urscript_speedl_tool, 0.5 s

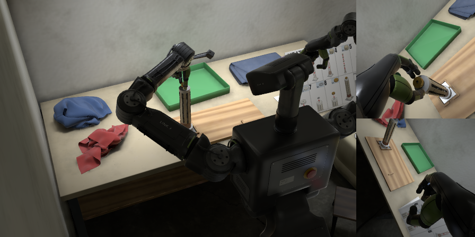R 474 850 1376, 1 100 0, -83 0 56, 18, tips 17 23 107, 17 70 108, 7 43 74, -10 40 66, -22 39 59. L -15 922 1403, 0 100 0, 17 0 -99, 33, tips 15 -23 125, 24 -71 126, 7 -71 125, -10 -41 65, -21 -39 59. Base. Camera 1180, -3 62 79, 100 4 0

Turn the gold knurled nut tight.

speedl(in_tool([-0.002, 0.000, 0.001, 0.00, 0.00, 0.00]), a=5) # right
rq_move(206) # right
set_thumb([0.000, 0.000, 0.000]) # right
set_index([0.000, 0.000, 0.000]) # right
set_middle([0.000, 0.000, 0.000]) # right
set_ring([0.000, 0.000, 0.000]) # right
set_little([0.000, 0.000, 0.000]) # right
speedl(in_tool([0.000, -0.002, 0.001, 0.01, -0.01, -2.02]), a=5) # left
rq_move(167) # left
set_thumb([0.000, 0.000, 0.000]) # left
set_index([0.000, 0.000, 0.000]) # left
set_middle([0.000, 0.000, 0.000]) # left
set_ring([0.000, 0.002, 0.000]) # left
set_little([0.000, 0.000, 0.000]) # left
set_base([0.000, 0.000, 0.000])
